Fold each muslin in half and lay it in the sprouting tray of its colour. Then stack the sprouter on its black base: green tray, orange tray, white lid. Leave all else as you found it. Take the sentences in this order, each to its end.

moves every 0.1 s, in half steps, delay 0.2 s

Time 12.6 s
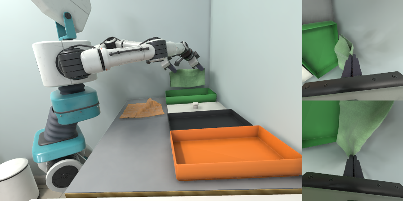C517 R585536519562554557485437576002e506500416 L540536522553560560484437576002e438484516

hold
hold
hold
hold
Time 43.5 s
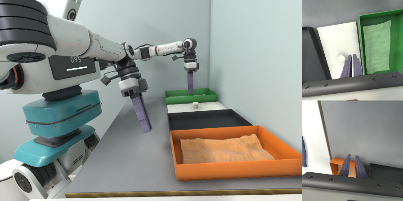C517 R492564365523594474518522596017e450489313 L553564474500600500507500600022e489502512

L502506524
hold
hold
hold
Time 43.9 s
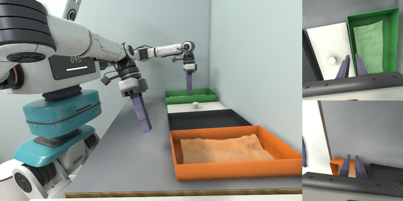C517 R492564365523594474518522596017e450489313 L554566480500600500507500600022e487503515

L500516498
L500532498
L500544500
L500548500
L500544500
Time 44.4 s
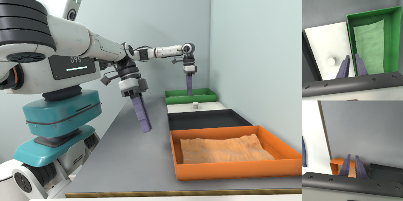C517 R492564365523594474518522596017e450489313 L554570480500600500507500600022e487504515

L500534500500500500478
L500520500
hold
hold
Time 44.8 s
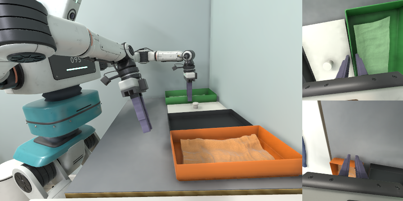C517 R492564365523594474518522596017e450489313 L554579480500600500507500600022e487507514

hold
hold
L500500498
hold
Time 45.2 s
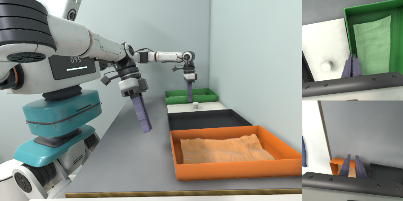C517 R492564365523594474518522596017e450489313 L554579480500600500507500600003e487507514

hold
L497476496
L494450491
L493428471
L491424445
L495438418e528474463
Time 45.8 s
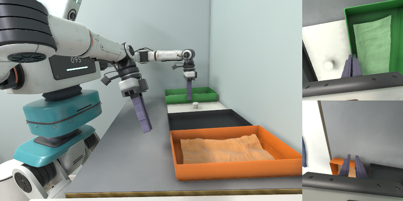C517 R492564365523594474518522596017e450489313 L553574479500600499507501600003e487506515

L494460402504500499500e536476449
L495480393e534484446
L494494391502500498500
L497498393502498498500
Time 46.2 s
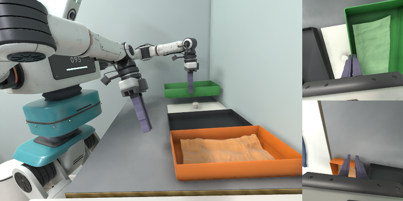C517 R492564365523594474518522596017e450489313 L551561460500600501506499600003e494500505

L496498391
L494500391
L494500391504500497500
L496498391
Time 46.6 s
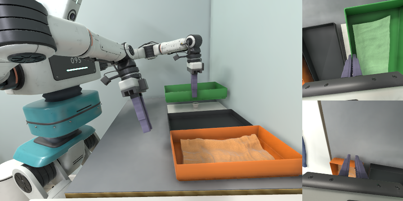C517 R492564365523594474518522596017e450490313 L551561436500600501505499600003e501499489

L496498391
L494498391502500498500
L494500391
L495500393504498497500
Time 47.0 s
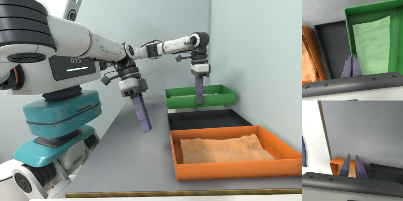C517 R492564365523594474518522596017e450490313 L550561412501600502505498600003e506499469

L498502399
L502512423
L506522452
L507516481
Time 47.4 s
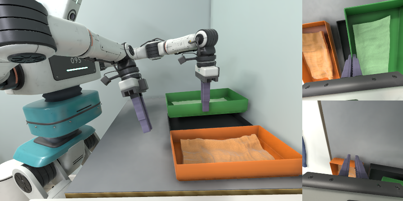C517 R492564365523594474518522596017e450490313 L549562389501600503504497600003e504500446

hold
hold
hold
L501510496
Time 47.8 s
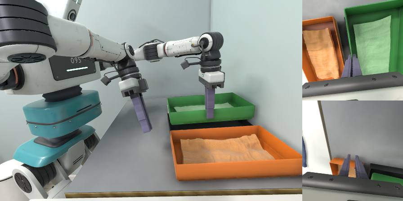C517 R492564365523594474518522596017e450490313 L550565385502600503504497600003e503501442

L501522492504500499500
L499524492
L499516496
L496508499
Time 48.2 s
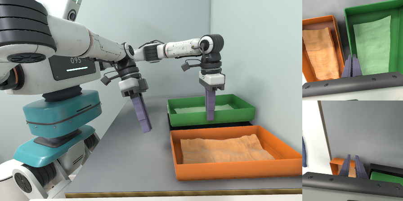C517 R492564365523594474518522596017e450490313 L550568384502600503504496600003e503502441

L491502493
L486498490
L486498488
L490500489498500500500
